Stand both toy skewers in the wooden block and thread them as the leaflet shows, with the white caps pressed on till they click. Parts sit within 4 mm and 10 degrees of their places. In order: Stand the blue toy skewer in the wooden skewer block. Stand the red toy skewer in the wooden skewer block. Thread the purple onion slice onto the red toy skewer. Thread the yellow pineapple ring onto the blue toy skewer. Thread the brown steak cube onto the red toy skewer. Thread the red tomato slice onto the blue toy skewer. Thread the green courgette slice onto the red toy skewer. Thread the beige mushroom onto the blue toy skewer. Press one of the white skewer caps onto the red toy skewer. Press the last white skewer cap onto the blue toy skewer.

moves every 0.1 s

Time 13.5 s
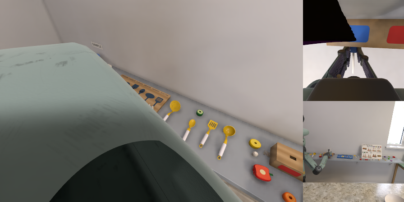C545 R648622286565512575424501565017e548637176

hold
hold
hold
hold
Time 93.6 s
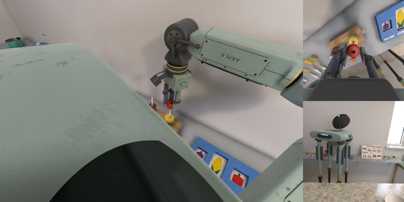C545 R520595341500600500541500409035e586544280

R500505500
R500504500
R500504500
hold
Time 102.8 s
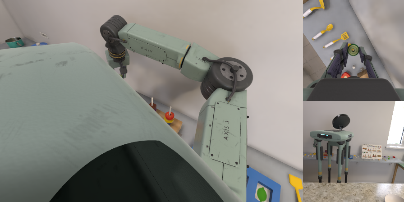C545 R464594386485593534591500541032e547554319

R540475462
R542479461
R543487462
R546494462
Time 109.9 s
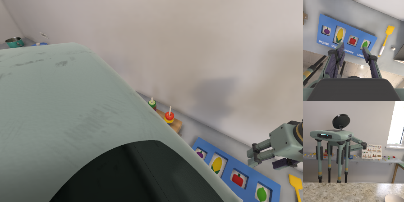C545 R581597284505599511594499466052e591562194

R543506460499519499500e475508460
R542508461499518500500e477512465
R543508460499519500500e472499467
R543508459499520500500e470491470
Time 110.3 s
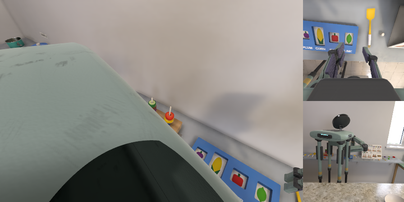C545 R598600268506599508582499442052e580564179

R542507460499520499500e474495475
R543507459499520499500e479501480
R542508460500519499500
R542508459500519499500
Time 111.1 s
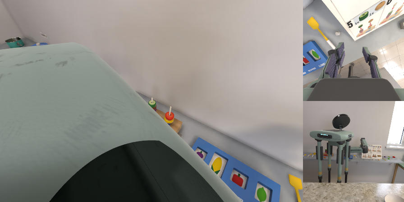C545 R632606234511599503540499408052e567567166

R542508460500518498500
R542509460500518498500
R542509460499517498500
R542509460499517497500
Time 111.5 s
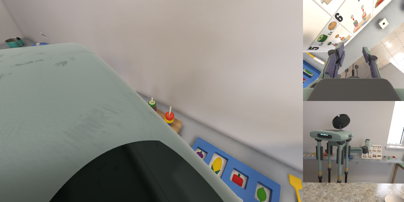C545 R649610217512599500516499401052e568568167

R543508460500516497500
R542509460500516497500
R542509461499515497500
R542509461499515496500
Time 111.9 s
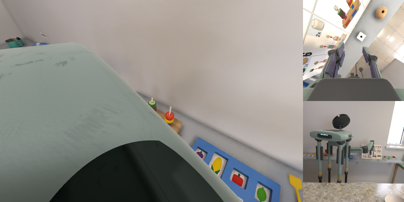C545 R666614199515599497493498400052e573569170

R542508462500514496500
R542508461500514496500
R542509461499514496500
R541509464499513496500
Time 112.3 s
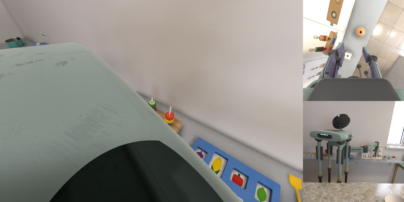C545 R683617182518598494473499404052e581570178

R534508471499511496500
R525506480499508497500
R514503490
hold
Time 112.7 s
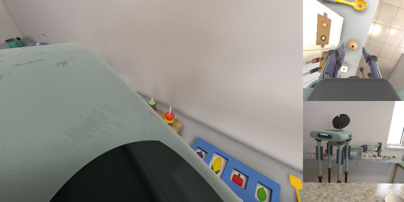C545 R691619174520598492464500407052e590571189

R502500502
hold
hold
hold
hold
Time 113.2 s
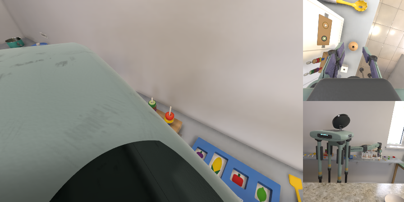C545 R691619175520598492464500407052e590571189

hold
R501513501
R501525501500500499500
R500531500
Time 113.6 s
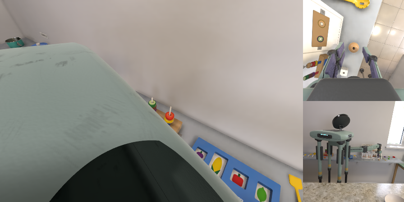C545 R692626175521597492464500407052e589574188

R500526500
R500521501
R500515501
R500508500
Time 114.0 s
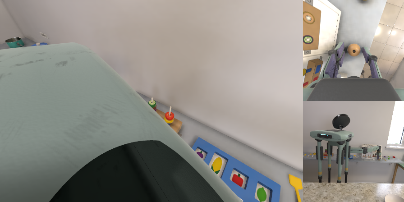C545 R692634175521597492464500407052e588578186

hold
hold
hold
R500500500501500500460
R500500500501500500460
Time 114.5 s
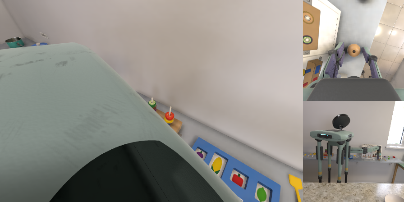C545 R692634175521597492464501407050e588578186

R500500500500500500460
R500500500500500500460
R500500500500500500460
hold
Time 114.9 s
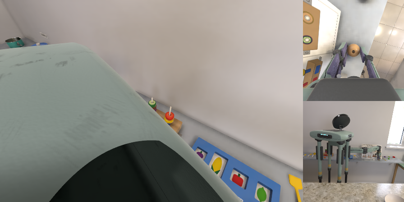C545 R692634175521597492464501407036e588578186

R500500500
hold
hold
hold
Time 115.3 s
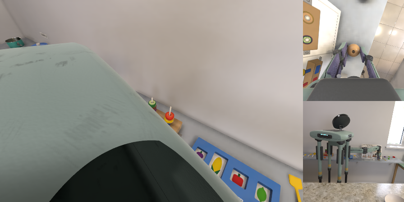C545 R692634175521597492464501407035e588578186

R500493500
R500482500
R500474500
R499475501
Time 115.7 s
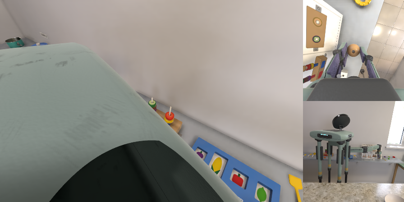C545 R692626175521597492464501407035e589575187

R494480506
R486486514
R477488524500499500500
R468488533500498501500e475497472
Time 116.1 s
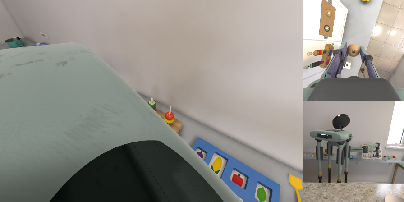C545 R685620182522597492465500406035e583572180

R462487539500497501500e476497474
R460488541
R461488541501498501500
R461489541
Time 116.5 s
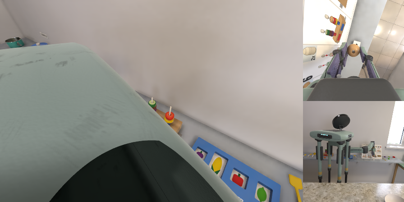C545 R669615199522597492468500405035e574570171

R460488542501498501500
R460488542501498501500
R460489541501498501500
R461489542501498501500
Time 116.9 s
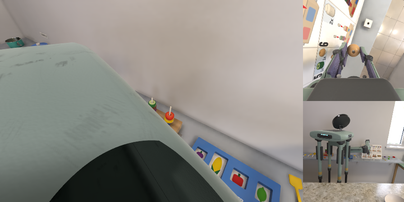C545 R653610216523597493470500405035e568567167

R461489541501498502500
R461489542501498502500e501494502
R461489543500498501500e503494503
R460489543500498501500
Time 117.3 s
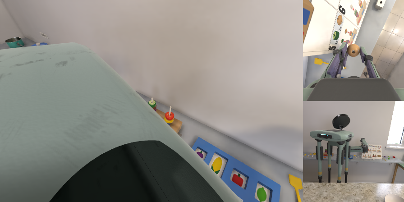C545 R637606233523597493473500404035e567564167

R461489542500498501500
R461489542501498501500
R460489543501498501500
R461490542501498501500
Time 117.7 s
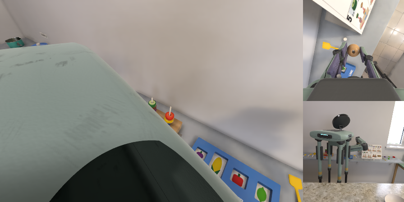C545 R621601250522597494475500403035e570558171

R461490542500498501500
R460490542500498501500
R460490542501498500500
R460491542501498500500
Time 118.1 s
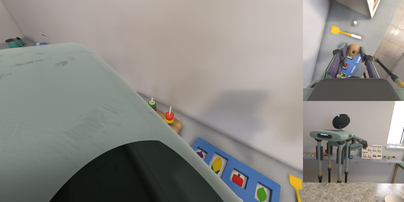C545 R604597267523597495478500403035e577551180

R460491541501498501500
R459492541500498501500
R459492541500498501500
R458492542500498501500e521486546
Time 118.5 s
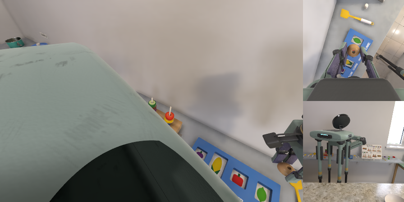C545 R587594283523597495480499402035e584542194

R459493541501498501500e522493549
R459494540501498500500e519492552
R457494540501498500500e519497559
R456495540501498500500e515497562
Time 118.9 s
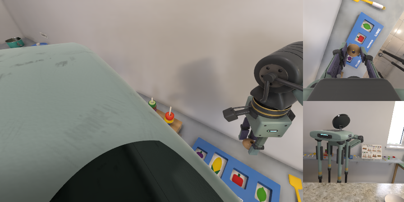C545 R570591299523597496483500401035e592539216

R458497539500498501500e512502565
R457497540500498501500e504496565
R457497539501498501500e499499565
R456497538501498500500e495500565
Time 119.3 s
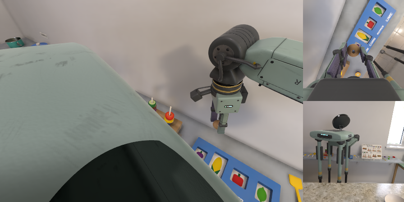C545 R552590315522597496485500401035e594538243

R456498538501498500500e488497563
R456499538500498500500e484500563
R456498537501498500500e482505561
R456499537501498501500e477504557
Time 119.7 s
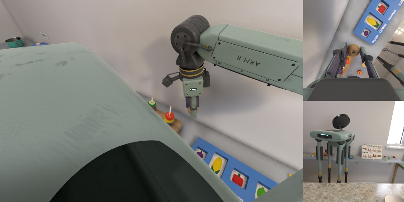C545 R534589331523597497488500401035e588538269

R461500533
R469500526501499500500
R481500516501499500500
R492500507
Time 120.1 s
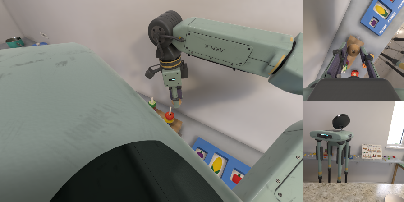C545 R523589340523597497489500401035e579537285

hold
hold
hold
hold
hold
R501500500
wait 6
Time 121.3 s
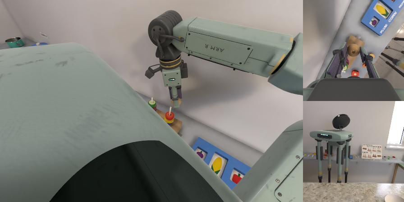C545 R523589340523597498489500401035e579537285

R496502500
R492504500500499500500
R490506500
R491506500
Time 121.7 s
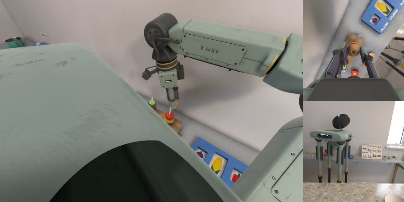C545 R520591340523597498490500400035e578537286

R494506500
R497505500
R499505500
R500505500
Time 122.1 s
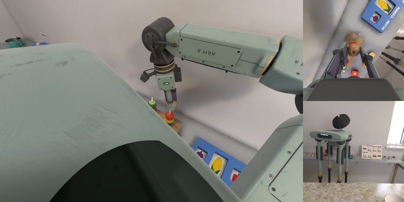C545 R519593340523597498490500401035e578538288

R500505500
R500505500
R500505500
R500505500
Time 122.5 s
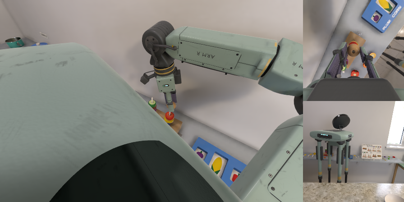C545 R519595340523597498490500400035e578538288

hold
hold
hold
R500509500
R500518500
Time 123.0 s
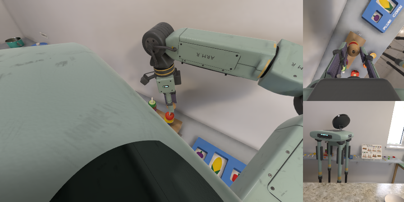C545 R519597340522597498490500401035e578539288

R500524501
R500521501
R500516500
R500510499
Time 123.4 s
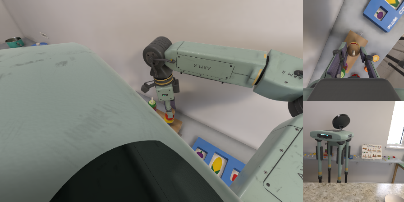C545 R519606341523597498490500401035e579543290

R500505500
hold
hold
hold
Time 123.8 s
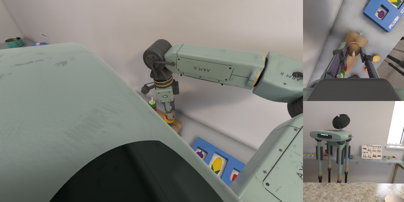C545 R519607341523597498490500400035e579543290

R500500500500500500517
hold
hold
hold
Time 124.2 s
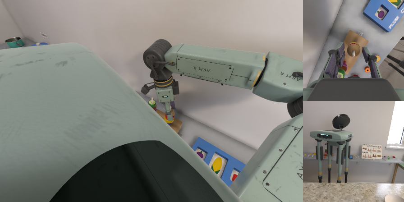C545 R519607341523597498490500400052e579543290

hold
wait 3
R500493500
R500482500
R498475501
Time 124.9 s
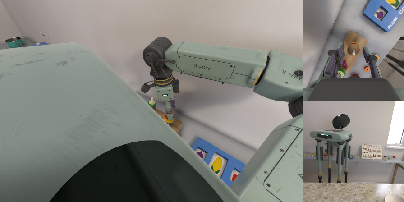C545 R519604341523597498490500400052e579542289

R495474503
R485476509499498501500
R472476516499496502500
R460479522500494502500
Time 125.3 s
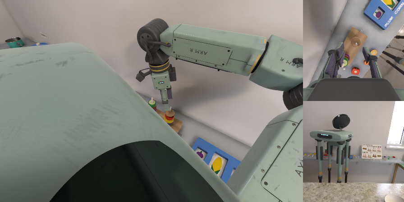C545 R513593344521598498493499400052e573538293

R454488524500493502500
R451501525500492502500
R452514523500492503500
R454527520500493503500
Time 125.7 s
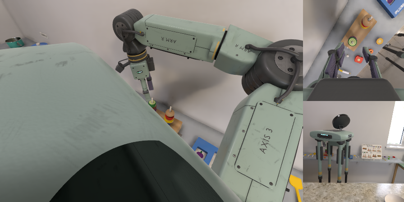C545 R494592354518598499503499400052e559539306

R459537516501493503500
R464545513501493503500
R469549511501494504500
R476545508501495503500
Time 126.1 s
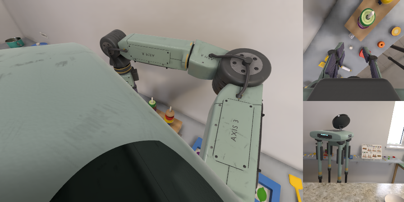C545 R479609360515599501512499401052e549548316

R483537506501496503500
R490524503
R497511501
hold
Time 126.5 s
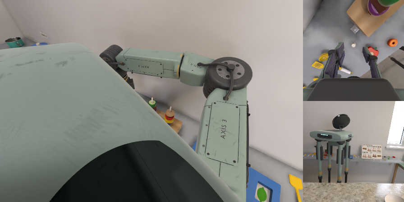C545 R474619361512599502516500401052e547554319

R500500500
hold
hold
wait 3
R501512500500500500480
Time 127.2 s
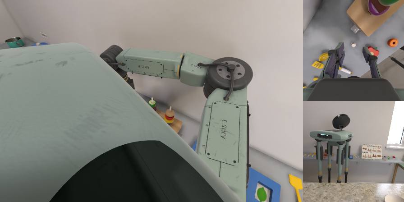C545 R474619361512599502516500401052e547554319

R501524500
R501531500
R500528500
R500521500
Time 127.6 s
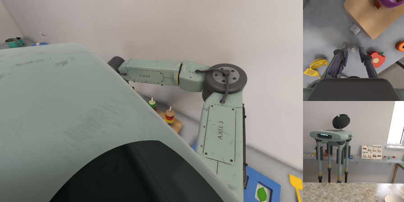C545 R474631361512599502516500401032e548559320

R500514500
R500508500
hold
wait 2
R500499500500500500468
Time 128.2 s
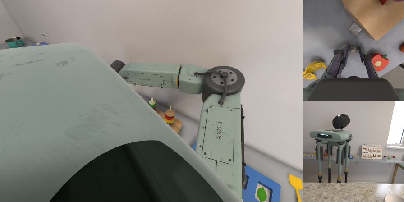C545 R474634361512599502516500401032e548561321

hold
hold
hold
hold
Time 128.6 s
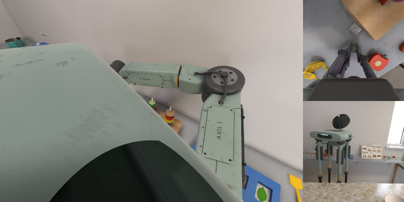C545 R474634361512599502516500401016e548561321

hold
hold
hold
R500494500
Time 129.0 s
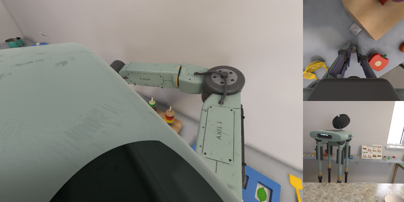C545 R474634361512599502516500401016e548561321

R500483500
R500473500
R501466500
R504462499
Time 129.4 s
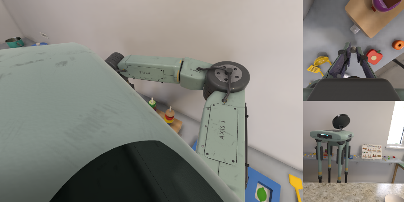C545 R474624361512599502516500401016e548556319

R510456498
R516452496
R522451494
R528454493
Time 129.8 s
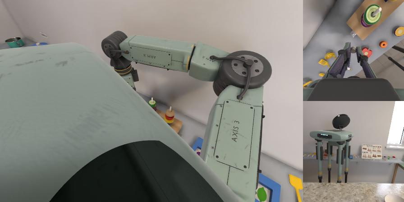C545 R480605360512599502516501401016e552547314

R533459492
R538466492
R540476491
R537486491
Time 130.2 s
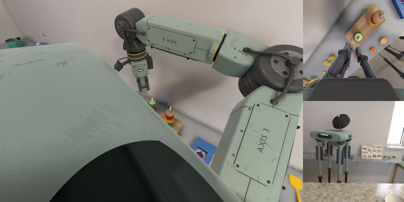C545 R495591356512599502516501401015e563541305

R531496493
R520501495
R510502498
hold
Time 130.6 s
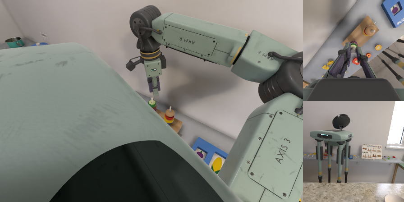C545 R504590354512599502516500401015e569541299

hold
hold
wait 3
R497502499
R493504499
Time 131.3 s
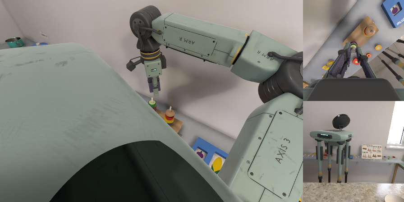C545 R504590354512599502516500401015e569541299

R491505499
R492505499
R495506499
R498506499
